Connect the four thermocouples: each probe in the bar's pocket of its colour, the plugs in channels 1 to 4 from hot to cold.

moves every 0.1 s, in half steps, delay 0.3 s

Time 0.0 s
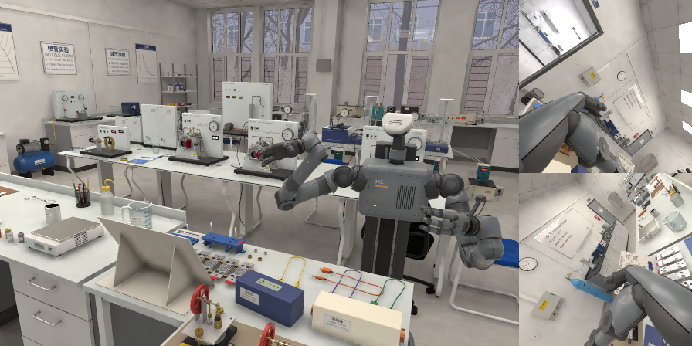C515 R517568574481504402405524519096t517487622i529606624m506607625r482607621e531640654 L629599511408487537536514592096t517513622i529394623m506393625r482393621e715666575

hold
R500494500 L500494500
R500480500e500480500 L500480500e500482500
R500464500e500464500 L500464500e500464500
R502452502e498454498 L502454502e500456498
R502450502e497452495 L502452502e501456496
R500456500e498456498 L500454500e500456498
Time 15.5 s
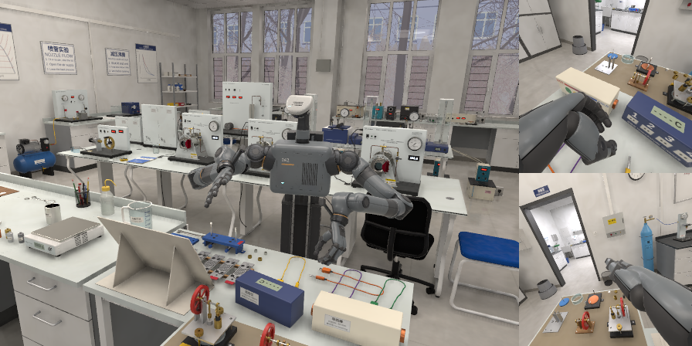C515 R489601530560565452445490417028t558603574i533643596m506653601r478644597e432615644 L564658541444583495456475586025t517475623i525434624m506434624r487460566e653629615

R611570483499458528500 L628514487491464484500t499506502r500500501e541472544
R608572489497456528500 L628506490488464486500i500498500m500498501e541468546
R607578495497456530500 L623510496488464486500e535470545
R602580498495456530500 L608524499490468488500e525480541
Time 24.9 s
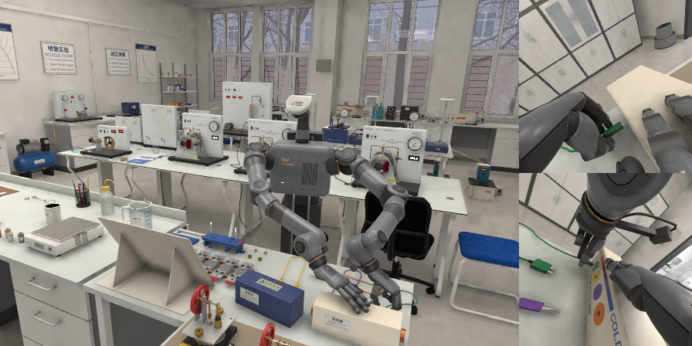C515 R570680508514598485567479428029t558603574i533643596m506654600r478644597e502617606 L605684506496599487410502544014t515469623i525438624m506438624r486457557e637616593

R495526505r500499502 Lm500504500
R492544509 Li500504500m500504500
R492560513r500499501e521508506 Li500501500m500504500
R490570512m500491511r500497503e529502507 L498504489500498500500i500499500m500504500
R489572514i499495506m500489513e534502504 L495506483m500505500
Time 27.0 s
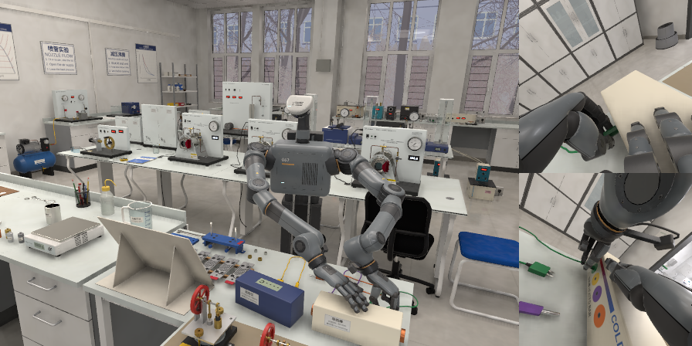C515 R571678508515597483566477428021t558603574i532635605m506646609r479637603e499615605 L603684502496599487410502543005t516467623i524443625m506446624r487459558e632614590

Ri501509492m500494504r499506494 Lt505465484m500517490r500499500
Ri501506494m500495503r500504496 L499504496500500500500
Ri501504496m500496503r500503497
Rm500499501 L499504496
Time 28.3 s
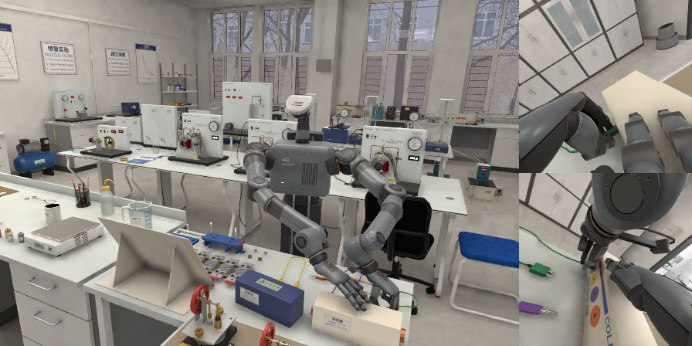C515 R570676509512598487567482428025t558603574i533643597m506646609r478644597e500613604 L603684502496599487409502542005t516467623i524443625m506446625r486457557e633614590

Rm500503496
R491500503500498500500m500505494 Lt505467486m500516491
R474496511500496500500 Lt503479493i499509496m500507495r500501503
R451492522500494500500m500505494 Lt501497499i500496499m500493499r500503507
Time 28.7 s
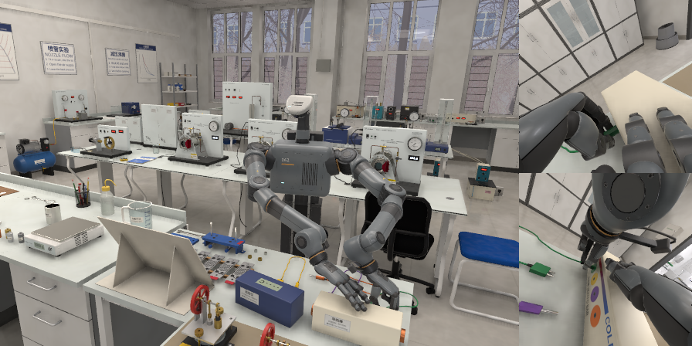C515 R570676508512598487567482428025t558603574i533643597m506647609r478644597e500613604 L603684502496599487409502542005t516467623i524443625m506446625r486457557e633614590

R429488532502490500500 Lt501506501i501490500m500487500r500501506
R416484538502488500500 L502492500t500508501i501490500m500486501r500501506
R414484539500488500500e396484522 L506474503500502500500t500508500i501492500r500500505
R416482540500488498500 L503456519498502502500t500504500i500497500m500497500
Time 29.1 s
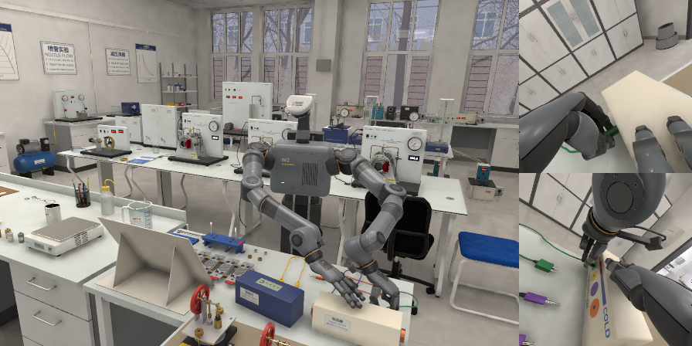C515 R565675511512598487569482430026t558603574i533643597m506649607r478644597e490613604 L603684502496599487409502542007t516467623i524442625m506445624r487459560e633614590

R415480542502488498500 L489446549493502505500t500501500
R415482542502488500500 L477450573488502508500t500499500i500501500
R418484538502488500500 L466470585484502509500m500501500
R427484532502490500500 L459492590484502511500
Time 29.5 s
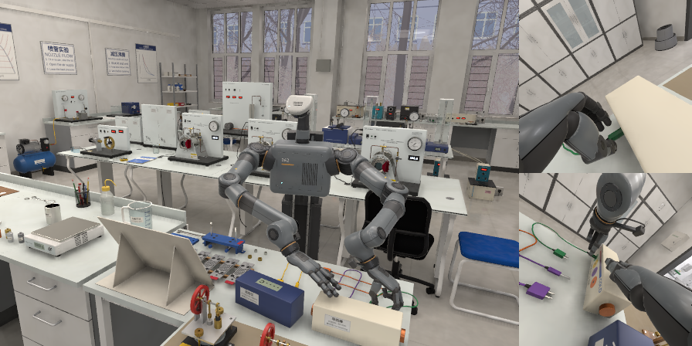C515 R543671520514598488575482437027t558603574i533643597m506649606r478644597e462609611 L603677505495599485410502543027t517475624i525432625m506432625r487460567e640610593

R440488526502492500500e456486531 L457512592484502511500
R458492519502494500500e472486517 L459526590484504511500
R480496509 L460538584484504511500
R496498501500498500500 L466542575486502510500
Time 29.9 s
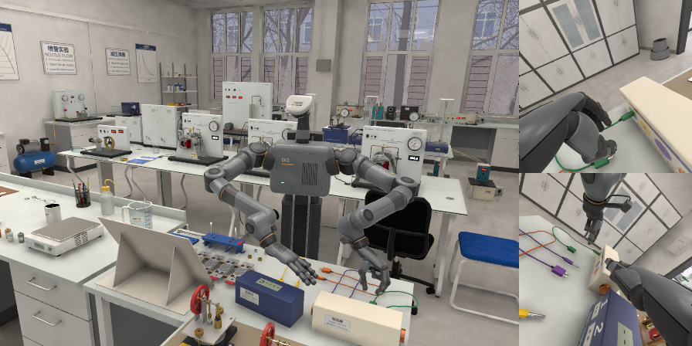C515 R526668528514598489580482443027t558603574i533643597m506649606r478644597e449607619 L595671523488595473410501545025t517474624i525433624m506433625r487460567e650608600

L471538562488502508500
L480528545493500505500
L490514523498500502500
hold
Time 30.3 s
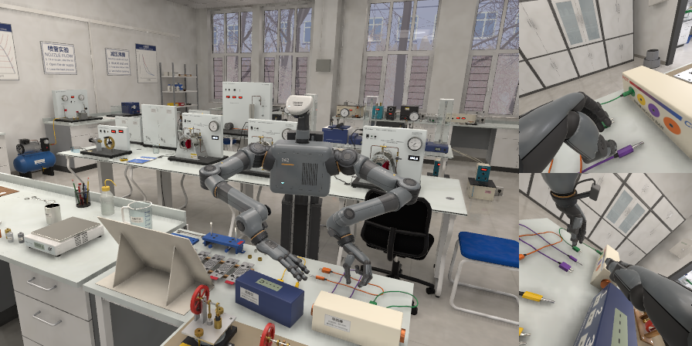C515 R522667530514598490582482445027t558603574i533643597m506649606r478644597e448606620 L588678539481591462411500546025t517474624i525433624m506433625r487460567e653612604

L498500500
hold
hold
hold
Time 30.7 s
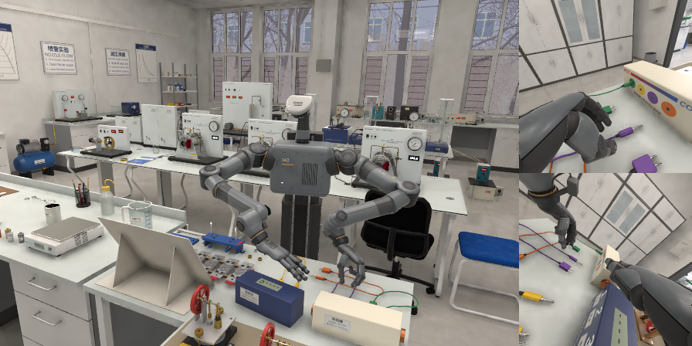C515 R522667530514598490582482445027t558603574i533643597m506649606r478644597e448606620 L585681545478589459412500547025t517474624i525433624m506433625r487460567e653614605

hold
L500498500
L500498502
L500498502
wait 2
L500502490507500497500
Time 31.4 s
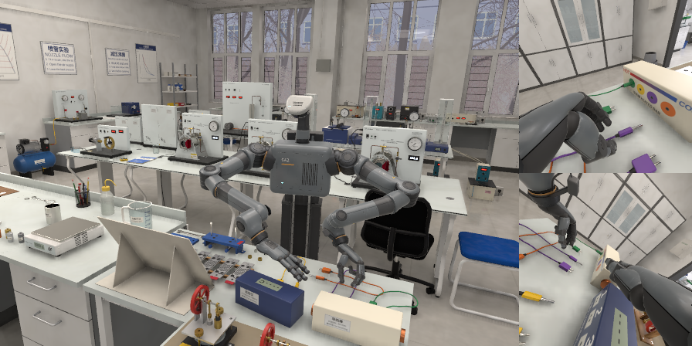C515 R522667530514598490582482445027t558603574i533643597m506649606r478644597e448606620 L585681545478589459412500547025t517474624i525433624m506433625r487460567e653614605

L498508479518502491500
R500500500 L495512473525502486500
L494512466527502485500
L492512464529502485500
L494514466529502485500
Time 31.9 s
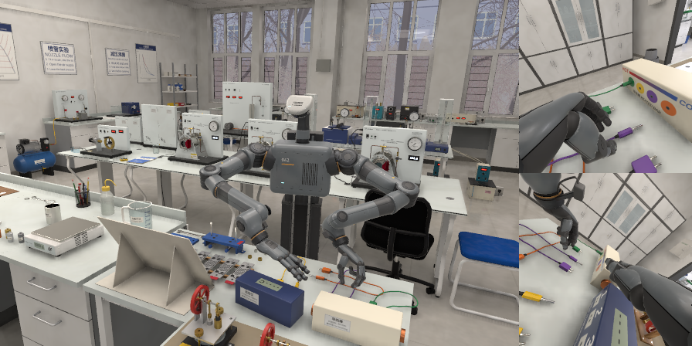C515 R523667530514598490582482445027t558603574i533643597m506649606r478644597e448606620 L584682543481592465412500547025t517474624i525433624m506433625r487460567e651614603

L495522471527502487500
L496532475523502488500
L499534486512500492500
L501532496e486520501
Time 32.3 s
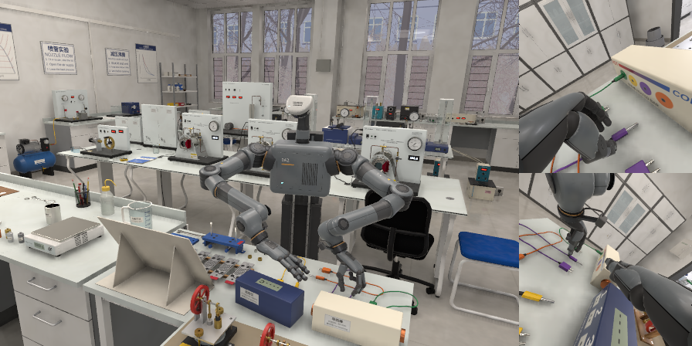C515 R522667530514598490582482445027t558603574i533643597m506649606r478644597e448606620 L583686535493599489413499549025t517474624i525433624m506433625r487460567e639616595

L500518500500500500500
L500508502
hold
hold
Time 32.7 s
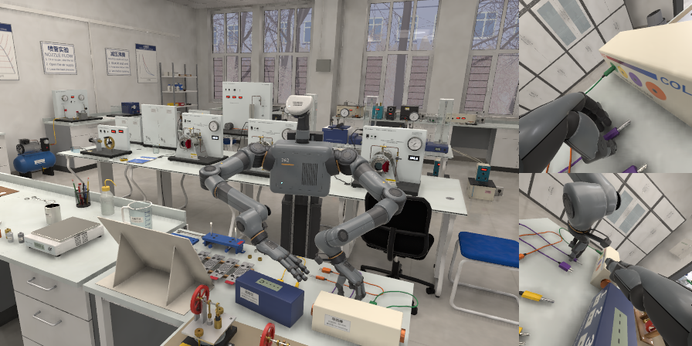C515 R522667530514598490582482445027t558603574i533643597m506649606r478644597e448606620 L583692533498600497413499549024t517474623i525433624m506433624r487460567e634619593

L500506502502502498500t500496500i500504500m500504501
L499502504504502499500
L499502504504502499500t500496500i500504500m500504500
Lt500496500i500505500m500505500
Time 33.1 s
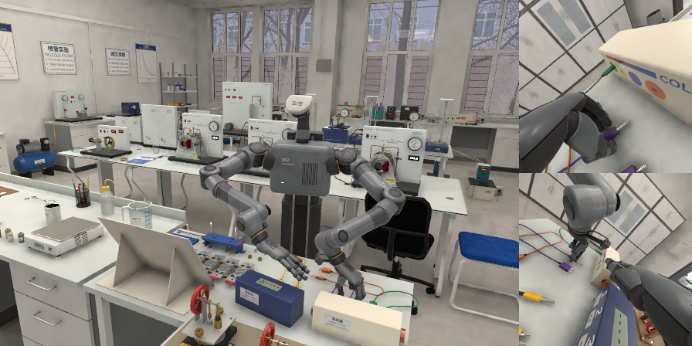C515 R522667530514598490582482445027t558603574i533643597m506650606r478644597e448606620 L583692533498600498413499549024t517474623i525433624m506433624r487460567e634619593

Lt500496500m500505500
Lt500496500i500505500m500505500
Lt500495500i500505500m500505500
Lt500500499i500503500m500501500
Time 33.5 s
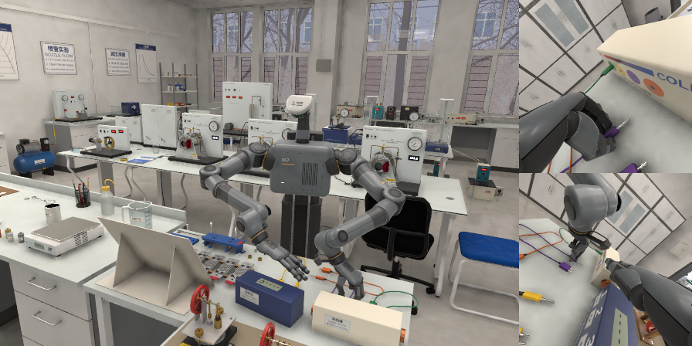C515 R522667530514598490582482445027t558603574i533643597m506650606r478644597e448606620 L583692533499600500413499550016t517470624i525437625m506438624r487460567e634619593

Lt501494498i500502499m500502499r500500499
R502502498 L502500500t501487496i500504498m500504497r500500497
R514506488 L502484502t502482494i500506497m500507496
R530512479 L504464501t501484495i499507497r500500497e511474494
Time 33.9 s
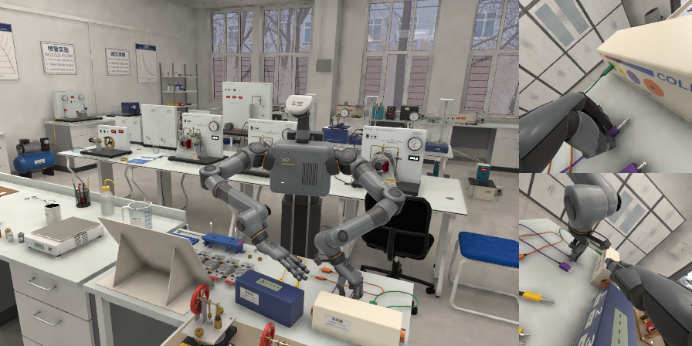C515 R522667530514598490582482445027t558603574i533643597m506650606r478644597e448606620 L583692533499600500413499550010t517468624i525441625m506442625r487460567e634619593

R544518471 L517448495498496500500i499508497r500500497e518458493
R549520466 L528446491500492500500r500500497e521462498
R544518469 L536464490500492500500r500500497
R534516478 L534484490500494500500
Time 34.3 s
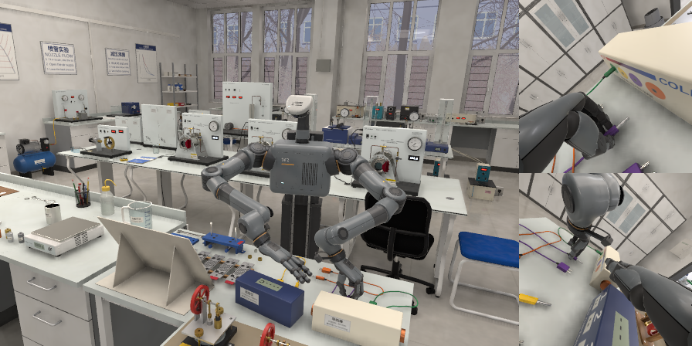C515 R527669527514598490582483445027t558603574i533643597m506650606r478644597e454608616 L584687533499600500413499550008t517466623i525441624m506442624r487459564e636614592

R518508489 L521492494500496500500r500500497
hold
hold
L498500500r500499498
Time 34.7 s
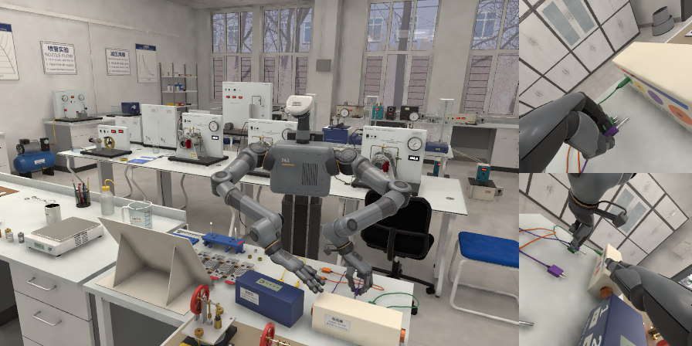C515 R535673521514599490582483445027t558603574i533643597m506650606r478644597e462610611 L591680531499600499411500545008t517466623i525441624m506442624r487459561e640610593

hold
R500500500
L500500498t502483494i499509497m500509496r500499499
R505500497 L494502489t503477491i499512495m500512494
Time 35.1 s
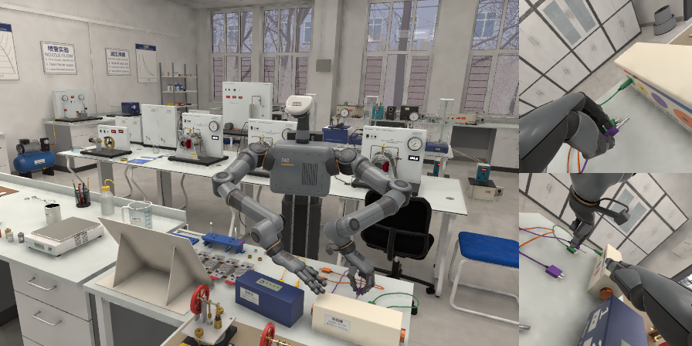C515 R536673521514598490582482445027t558603574i533643597m506650606r478644597e462610611 L591680531499600500411500545008t517466623i525441624m506442624r487459558e640610593

R509502494 L488506476502502500500t503476490i499513495
R512504490 L484508467r500499500
R514504488 L484510465500502498500t503476491
R516504489 L484508467500502498500
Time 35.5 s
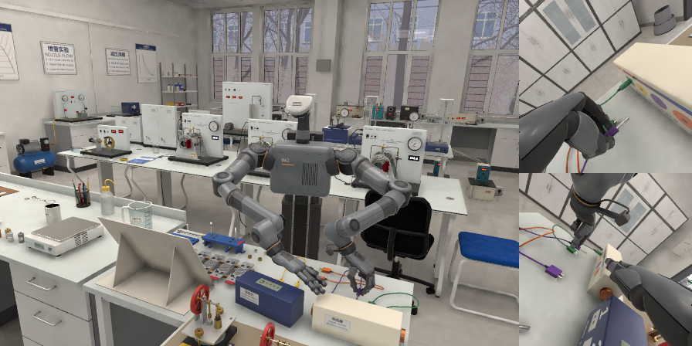C515 R537673520514598490582482445027t558603574i533643597m506650606r478644597e464611611 L590681529499600500411499545007t517466623i525441624m506443624r486458556e638611592

R517506487 L485506471500502500500
R515508486 L488502477
R516510489 L491500482
R514510492 L492500486
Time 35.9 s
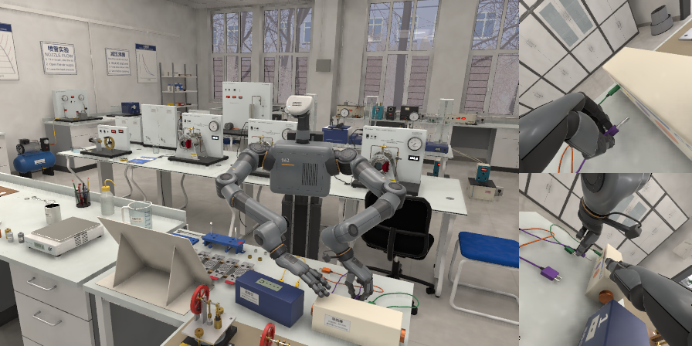C515 R539674518514598490582483445027t558603574i533643597m506650606r478644597e467611609 L587682522500600501411499546007t517465623i525441624m506442624r486457557e632612589

R511510494m500503496 L496500489
R507508493 L494498489
R507508495 L494498487
R505508497 L494500487
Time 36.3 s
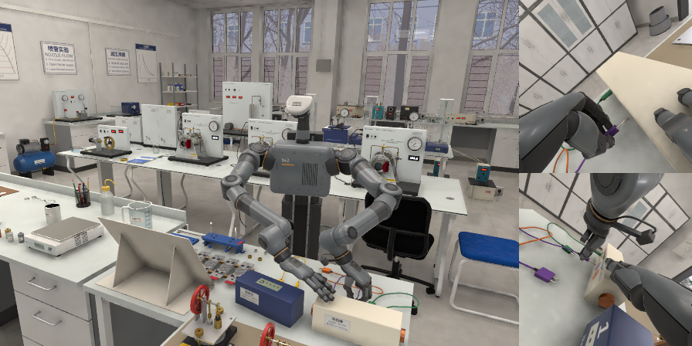C515 R543676516514598490582483445027t558603574i533643597m506650606r478644597e473613608 L585683518500600501412499547007t517465623i525441624m506442624r486457557e628612587

R504508499m500503496 L495500485
R504508499m500503496 L495500485
R502506498m500503496 L494500487
Rm500503495 L495500485
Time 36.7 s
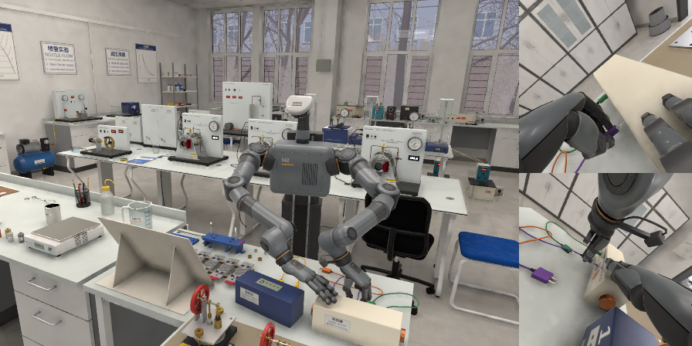C515 R544678514515598489581482445027t558603574i533643597m506651604r478644597e476614607 L584683515500600501412499547007t516466623i525442624m506442624r486457557e624612586

Rm500503495 L493500484
Rm500503495 L494500489
R498502500m500502495
R498502500502500500500m500501496
